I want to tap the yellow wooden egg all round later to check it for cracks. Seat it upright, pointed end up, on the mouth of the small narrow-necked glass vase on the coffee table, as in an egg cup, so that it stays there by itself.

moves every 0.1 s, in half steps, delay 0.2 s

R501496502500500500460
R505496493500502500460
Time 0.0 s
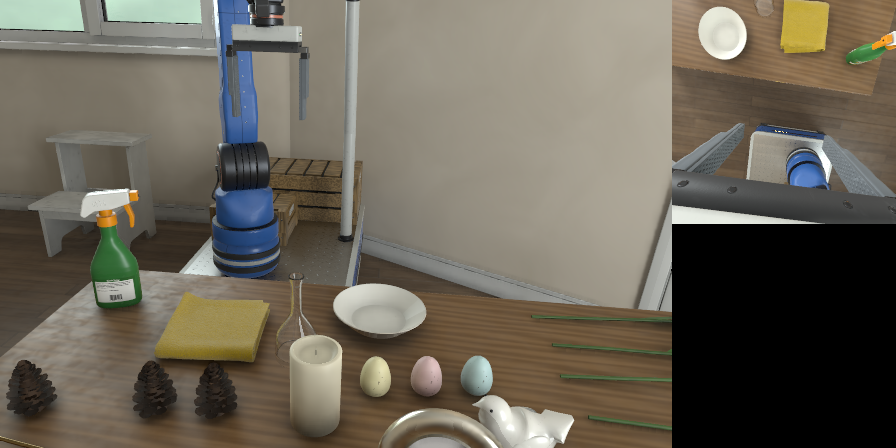C522 R465544505500600500401500511128

R512498483498504501460
R524500463498506501500
R536502440497512503460
R546508418497518503482
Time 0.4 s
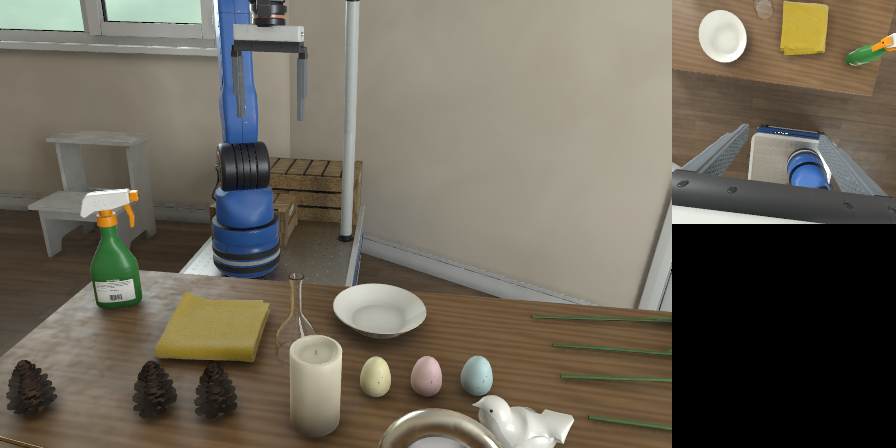C522 R467544502500600499401500514088

R555514406495522504500
R558518400493524504500
R560520399493526504500
R560522399493530504500
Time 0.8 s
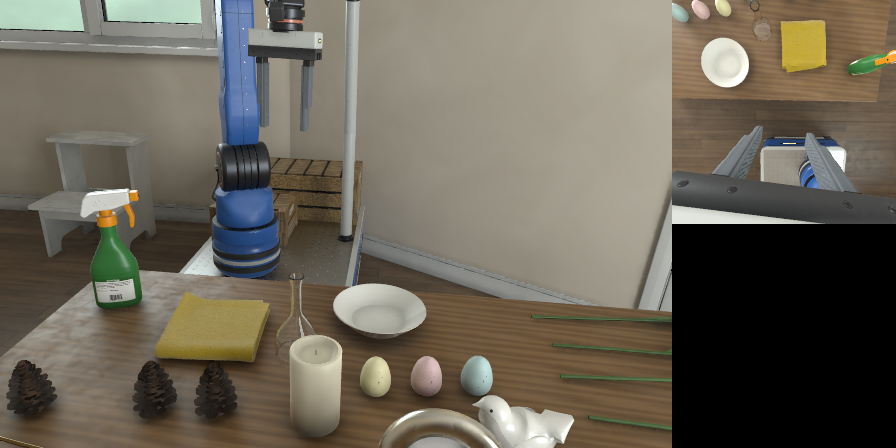C522 R477547483497600497404497528070

R558528398491532505500
R558530400491532505500
R556532402491532505500
R555536403490532503500
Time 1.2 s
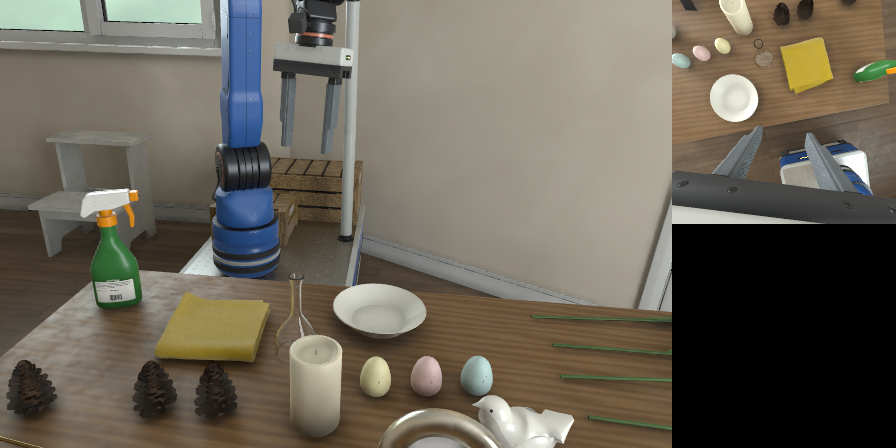C522 R489553462492599494412496548070

R556538405490532503500
R555540406491532505500
R552544406491532505500
R550548407491532505500
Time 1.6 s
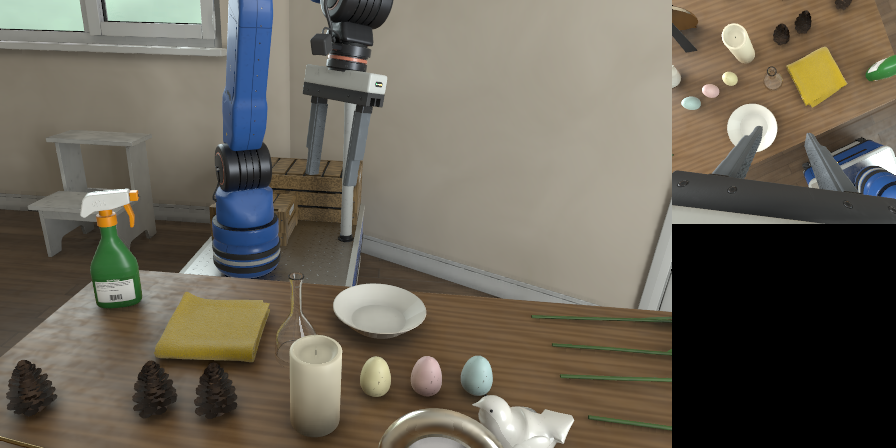C522 R500561442487599491426496567070

R552550408491530505500
R551554411493530504500
R547556412493528504500
R544562415493526504500
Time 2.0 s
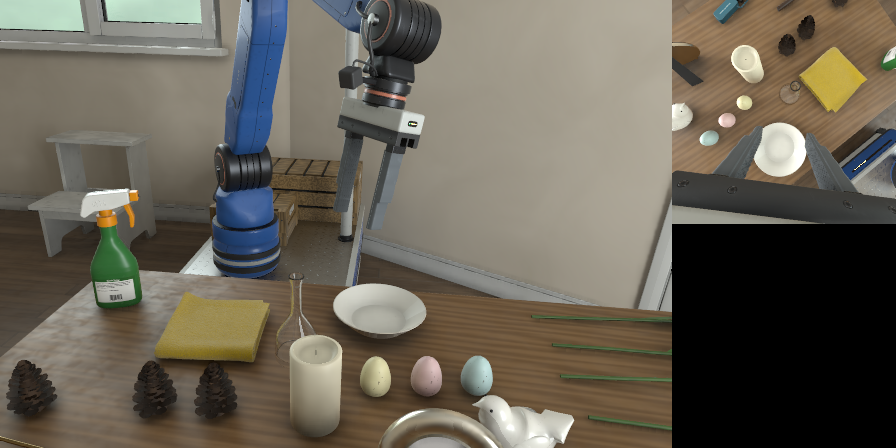C522 R511572423481598490443497582070

R544568418493522504500
R538574427494518502500
R530574436496512501500
R520568452496506501500
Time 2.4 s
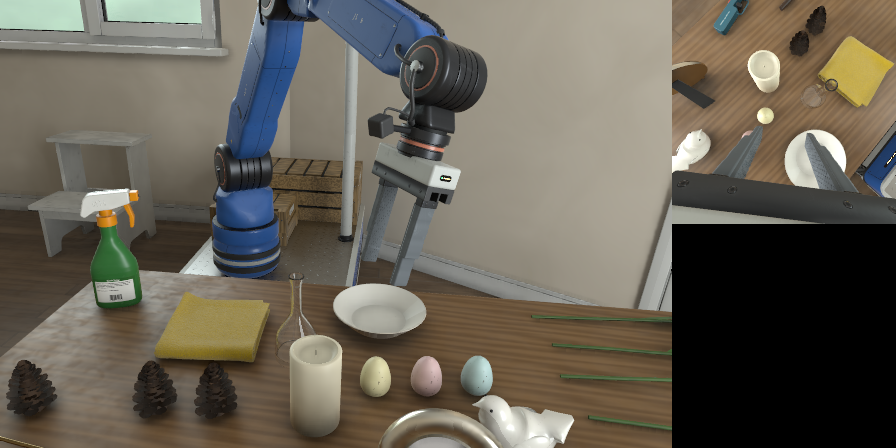C522 R519587406477597491457498590070

R512562467
R506548482
R500532490
R497514497
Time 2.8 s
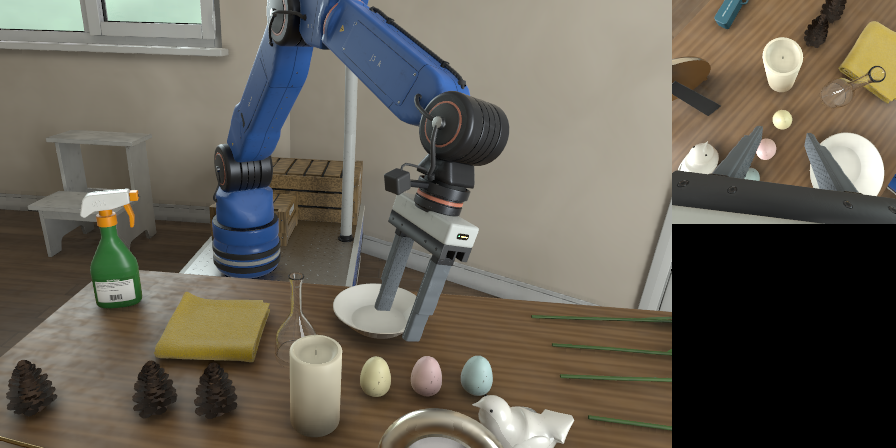C522 R522600399475596490460499592070

R498502501
hold
hold
hold
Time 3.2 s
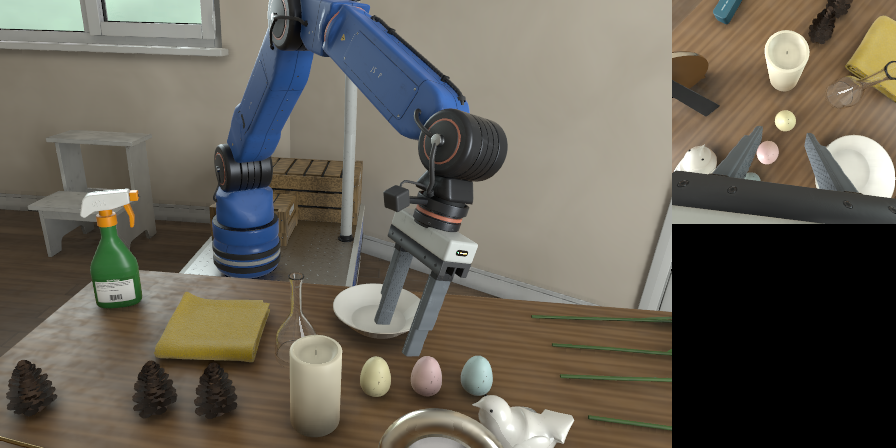C522 R522603398476596490460500591070

hold
hold
R497492503
R497490503
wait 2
R494506499
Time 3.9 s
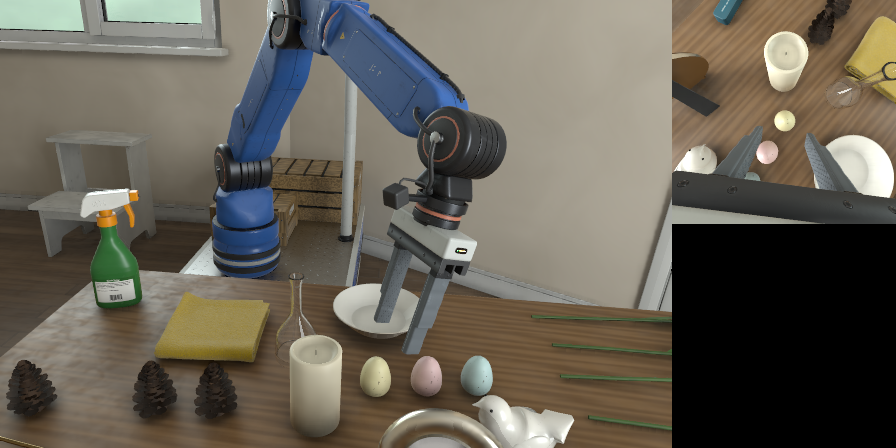C522 R522602398476596489460500591070

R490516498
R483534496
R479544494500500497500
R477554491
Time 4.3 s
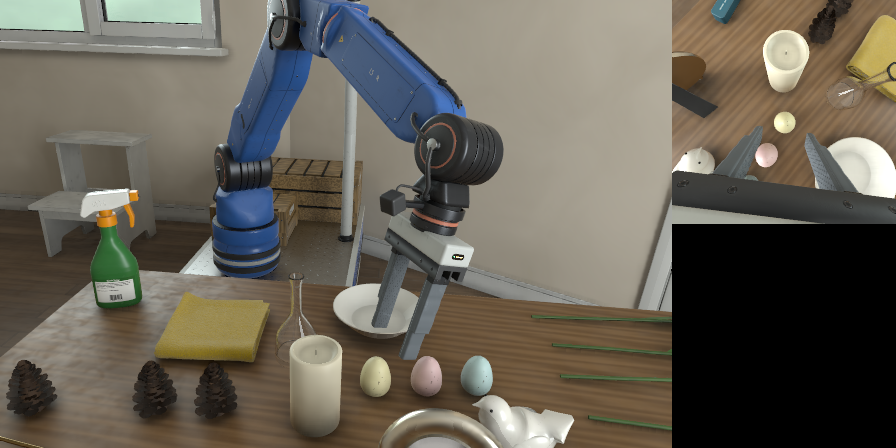C522 R521606398476596490459500591070

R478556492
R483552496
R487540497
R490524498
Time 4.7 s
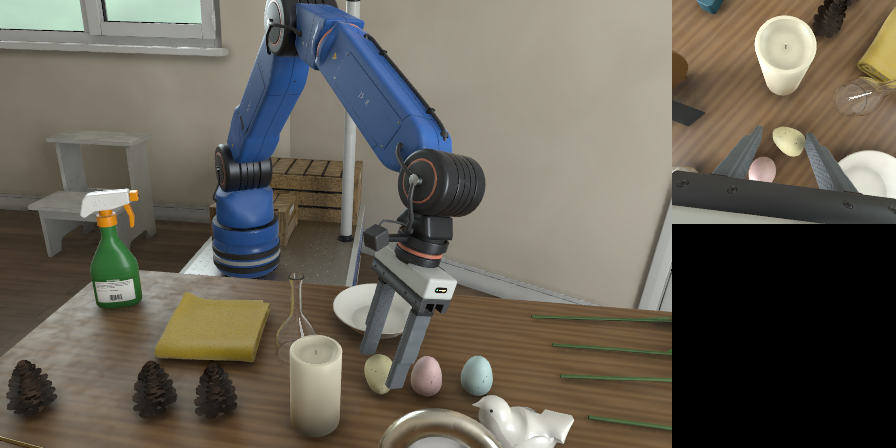C522 R517618396477597490460500591070

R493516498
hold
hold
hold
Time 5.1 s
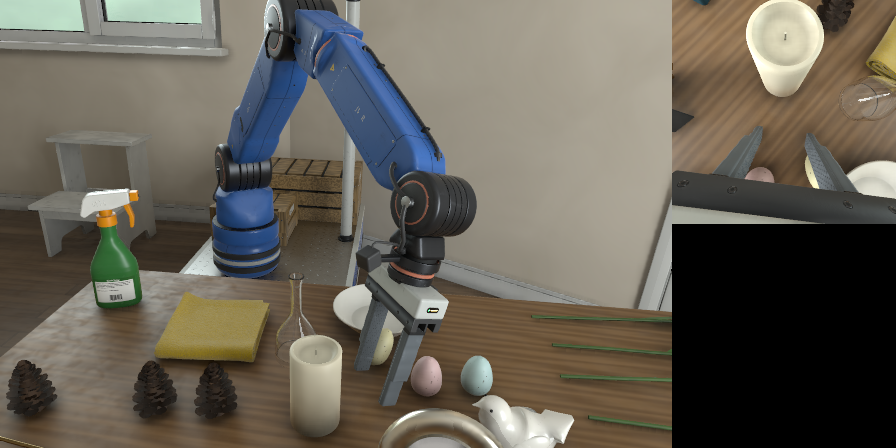C522 R515623395477597490460500591070

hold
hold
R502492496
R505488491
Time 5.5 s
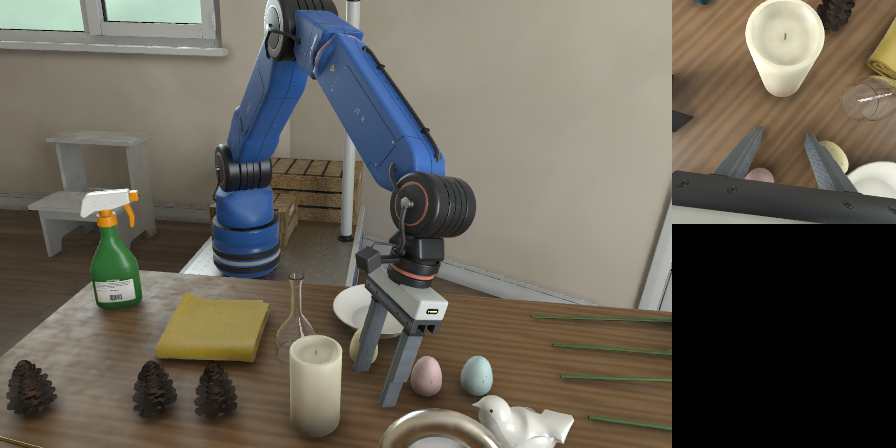C522 R515622395477597490460500591070

R510480487
R515470487
R516452492500496500500
R516442500500490500500
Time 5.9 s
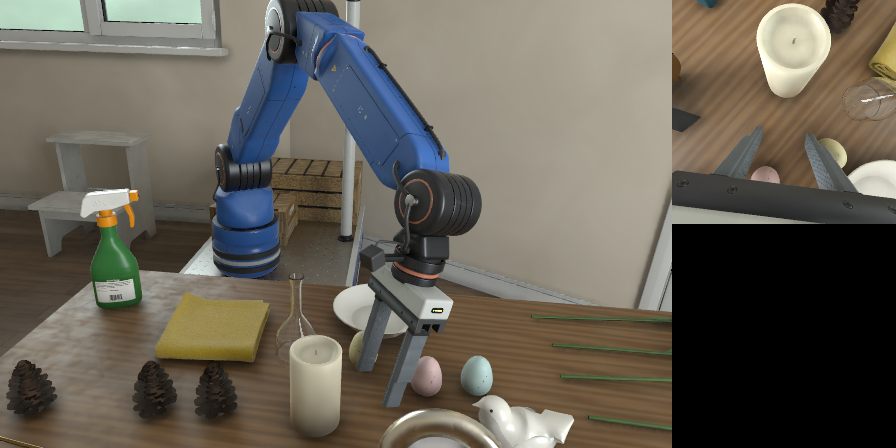C522 R517619393477597490460500591070

R510434512500480500500
R506438523500470500500
R500444531498464501500
R496454537498462501500
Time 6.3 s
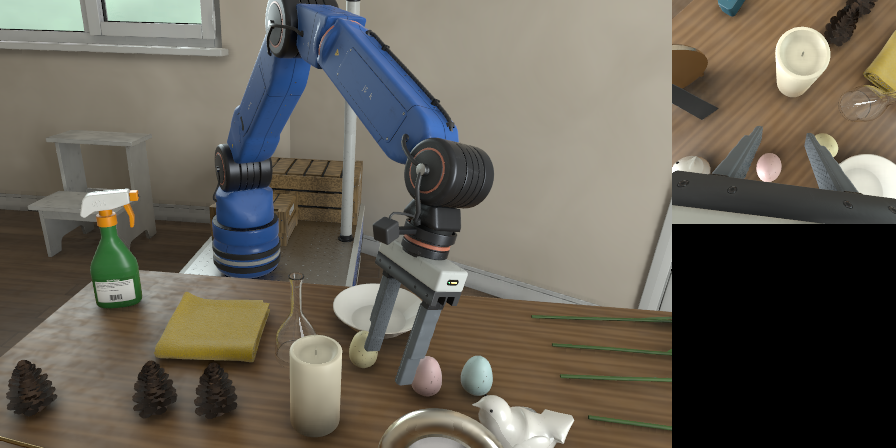C522 R520608395478597487448500585070

R492464540500460500500
R487472544500462500500
R485482548500462500500
R485488554500462500500
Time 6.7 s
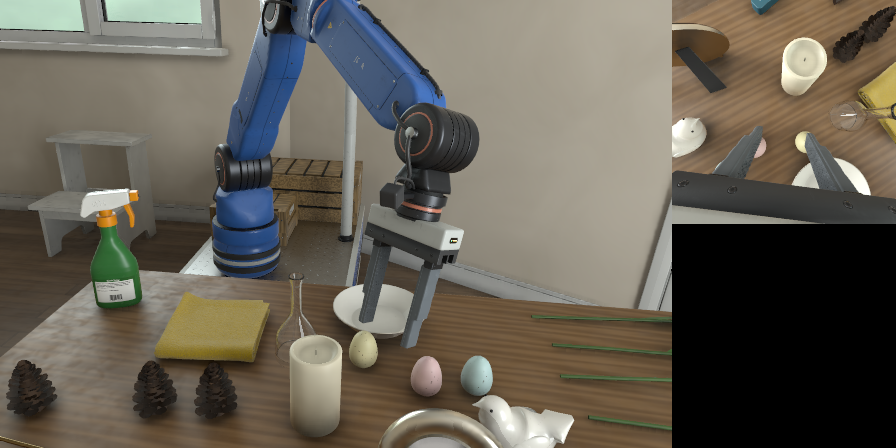C522 R518601402482596481427500568070

R484496552500466500500
R485500551500472500500
R487504541500482500500
R492502528502490499500
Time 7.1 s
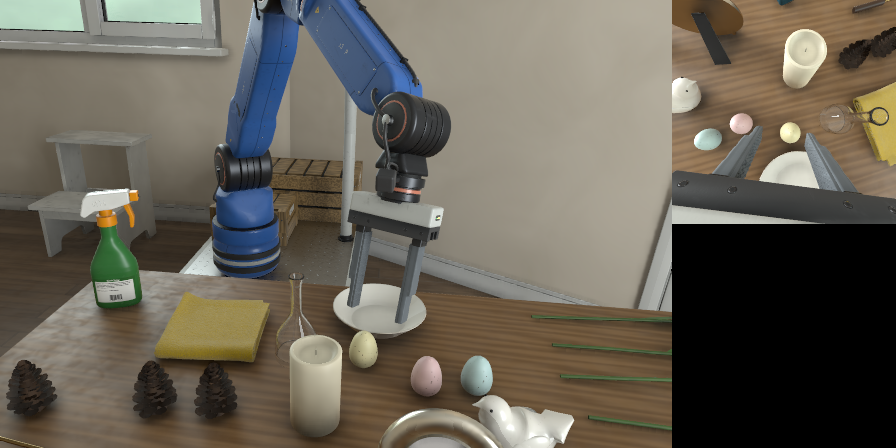C522 R516601413487596477412500548070

R496502514
hold
hold
R498494501
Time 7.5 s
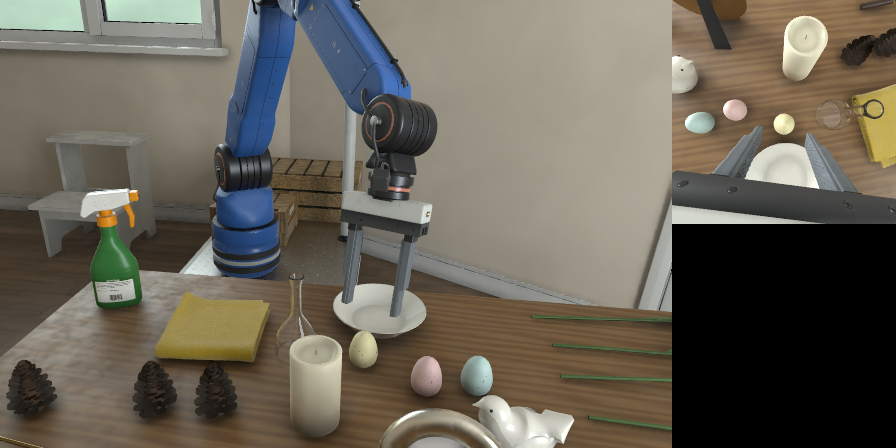C522 R515602416489597477410500544070

R498496501
R497504500
R496516495
R495534491
R493548488
R491558486
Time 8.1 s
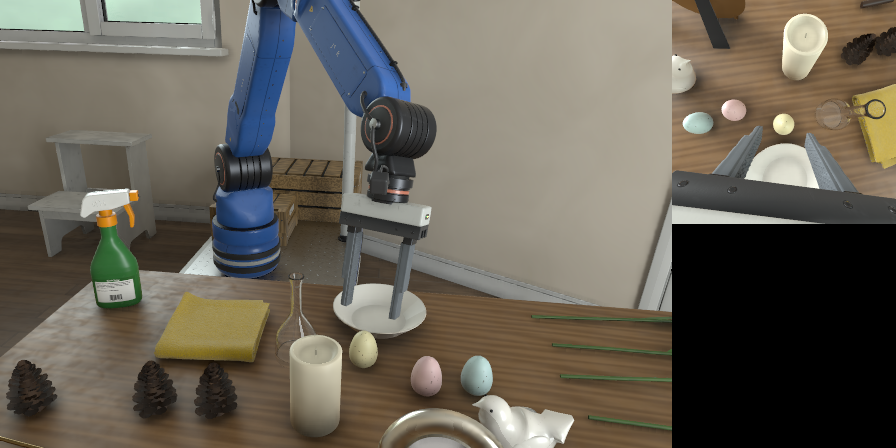C522 R514604416489597477410500544070

R491556486
R493548488
R495538491
R496526495498500501500
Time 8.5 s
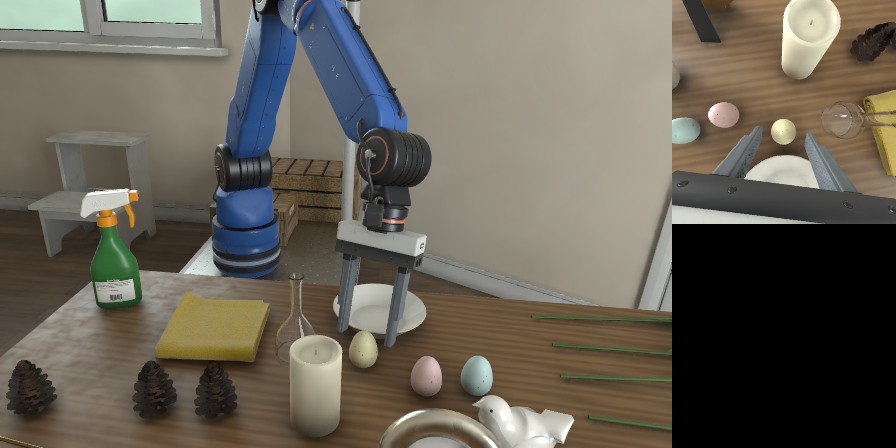C522 R513617413489597477410500544070

R497516497
R499506498
hold
R498496501
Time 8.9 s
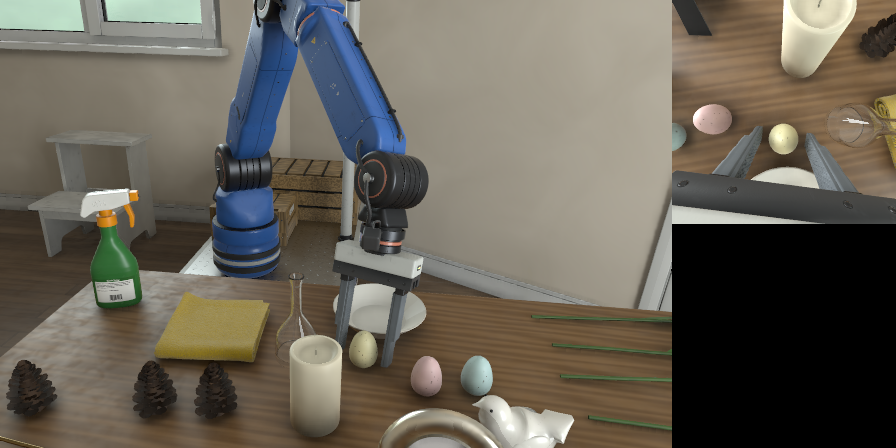C522 R512622411488596477410500545070

hold
R498494501500500500470
hold
hold
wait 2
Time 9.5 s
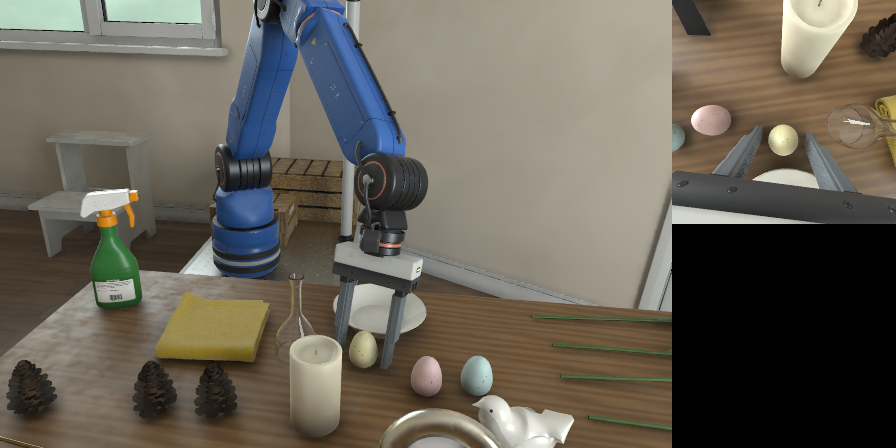C522 R512622411488596477410500544070

hold
hold
R498486501500500500494
R498474501
R498454501
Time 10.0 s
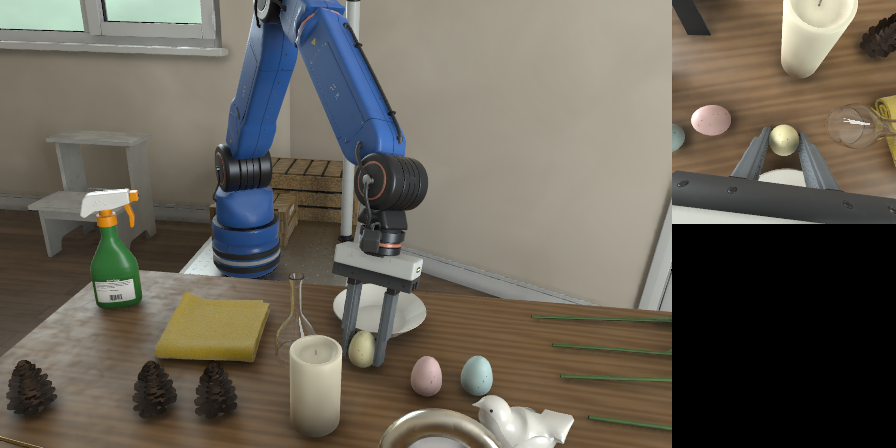C522 R512622411488596477410499544044

R498440501
R498418501
R496404501
R488392502
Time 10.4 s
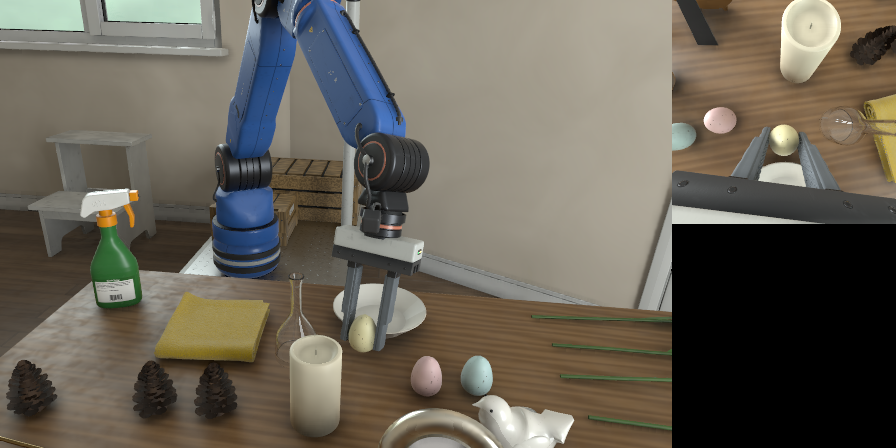C522 R512611411488596477410500544044

R481392502
R473392504
R463398505
R447410508
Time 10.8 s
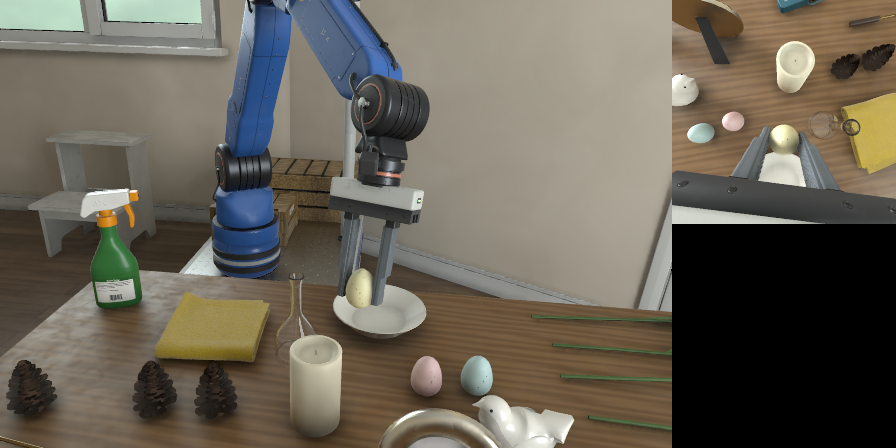C522 R508590412488596477410500544044

R434428508
R428452510500500500500
R428472510
R438486510
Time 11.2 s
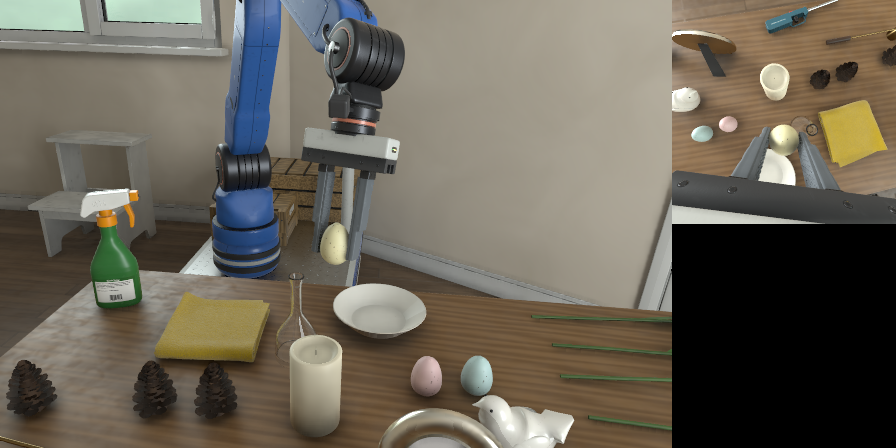C522 R496576413488597477410500544044

R451494507
R465498505
R477498503
R488498502
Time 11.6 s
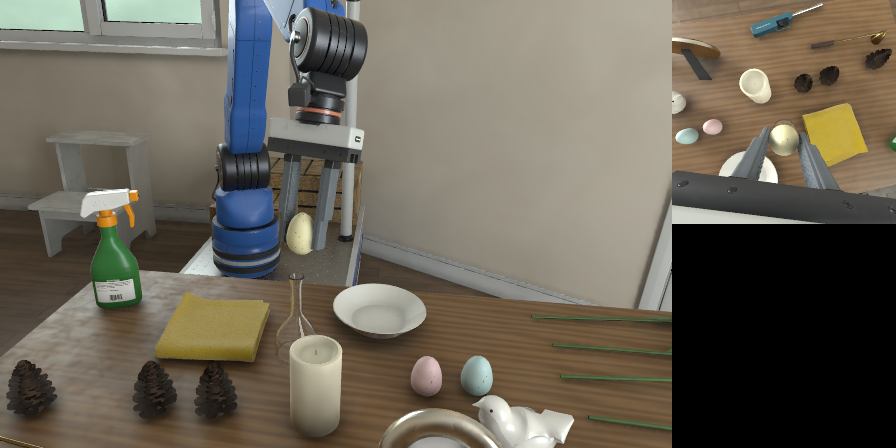C522 R486575415488597477410500544044

hold
hold
hold
hold
hold
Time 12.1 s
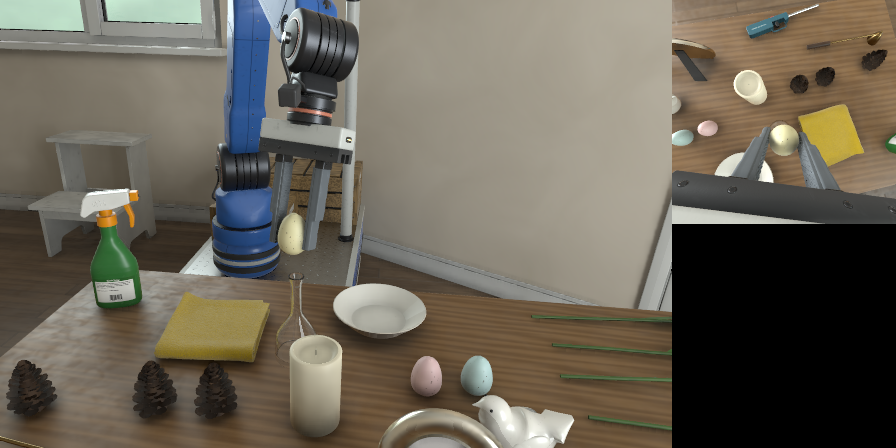C522 R484575415488597477410500544044

hold
R503496503
hold
R501496502
hold
R500498500
R501504502
R503514500
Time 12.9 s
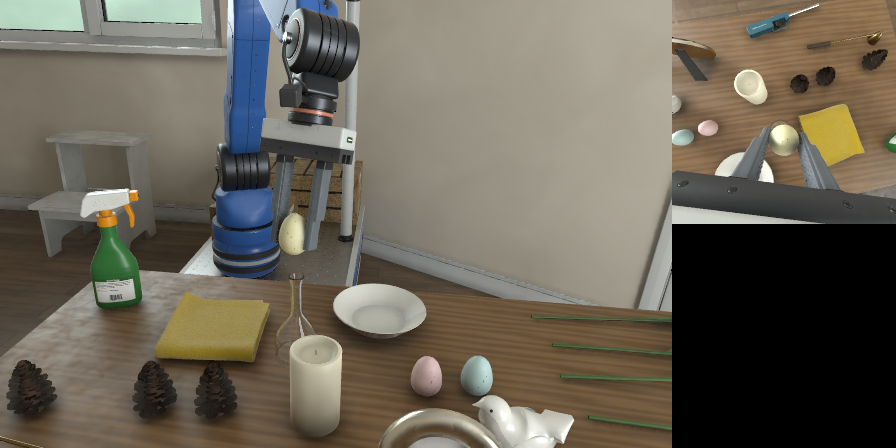C522 R484575415488597477410500544044

R504522502499500498500
R503528500
R501526502
R500522503
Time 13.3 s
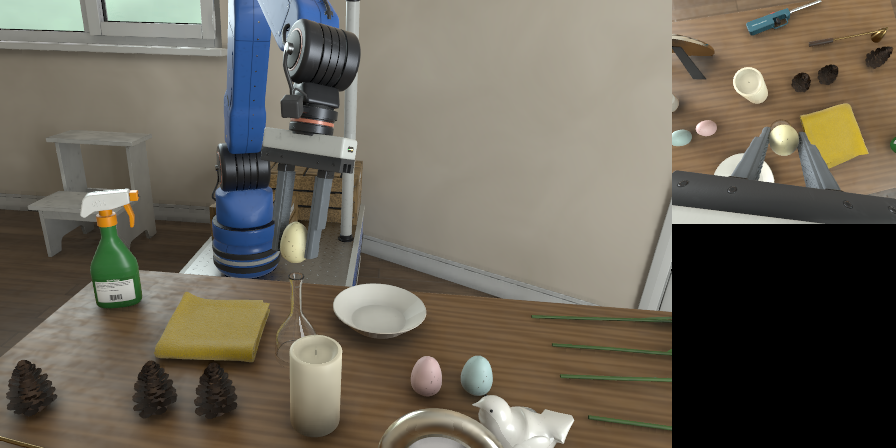C522 R485580415489596476410500544044

R500514503
R500510500
R500506500
R500502500
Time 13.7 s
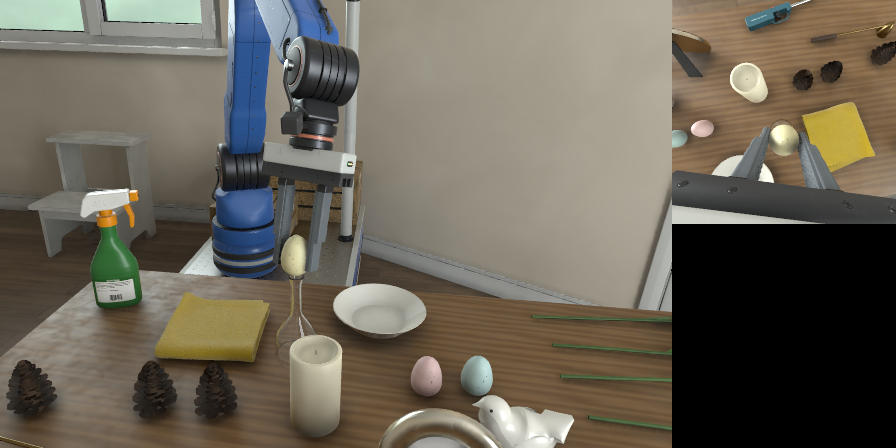C522 R485584415489596476410500544044

R501500502
hold
hold
hold
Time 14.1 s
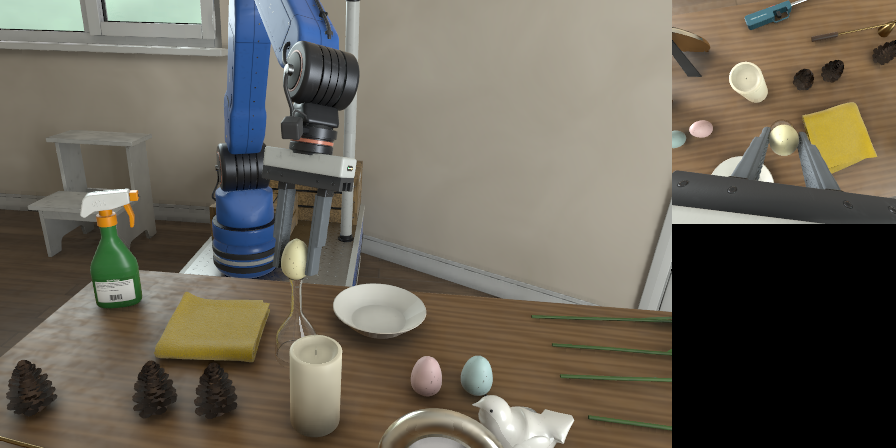C522 R485585415489596476410500544044

R498498501500500500530
hold
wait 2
R501496502
hold
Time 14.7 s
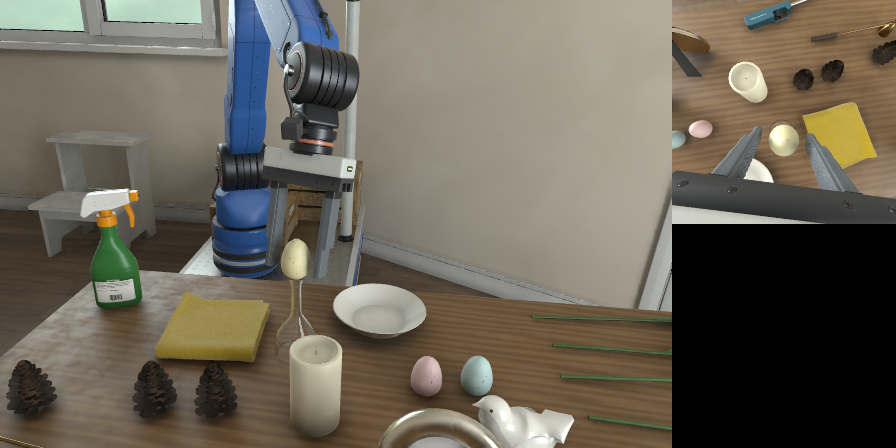C522 R485585415489596476410500544074

R501490502
R501484504
R501470507
R503456510
R505440512
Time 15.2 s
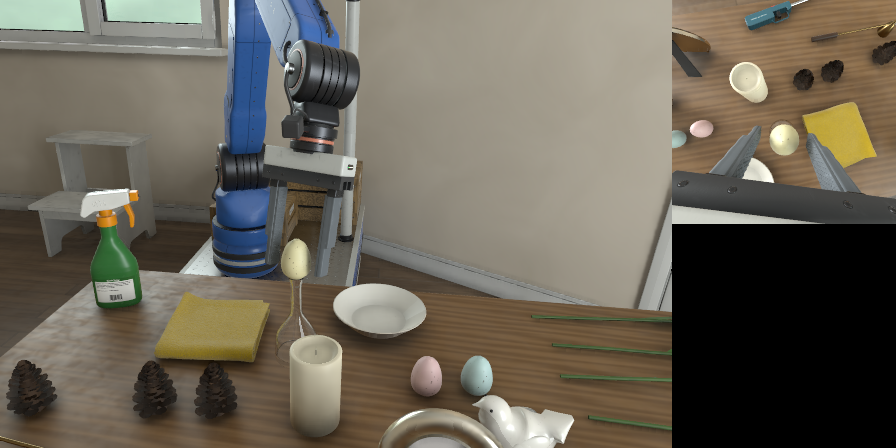C522 R485584415489596476410500544074

R506426513
R504422515
R506424513
R503440510
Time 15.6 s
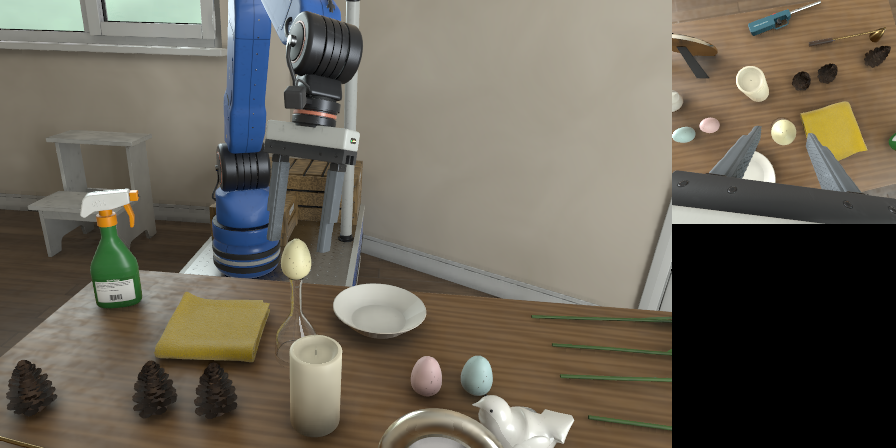C522 R486572417489596476410500544074

R502456506
R501474504
hold
hold
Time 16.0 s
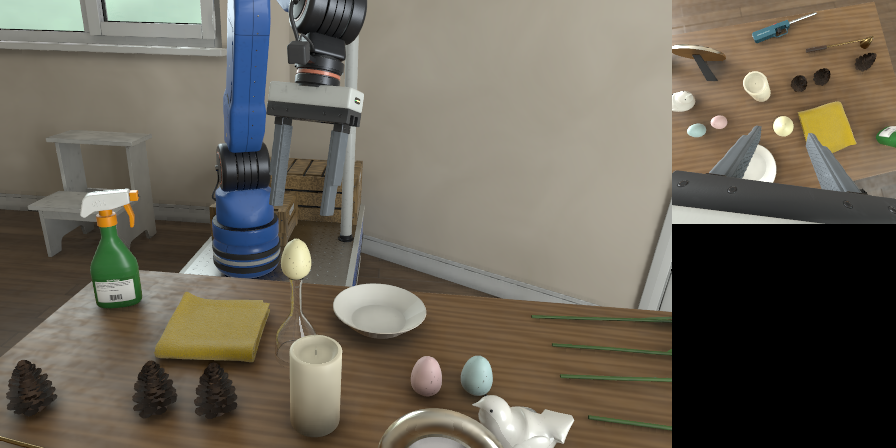C522 R487561419489596476410500544074

R498496501
hold
hold
hold
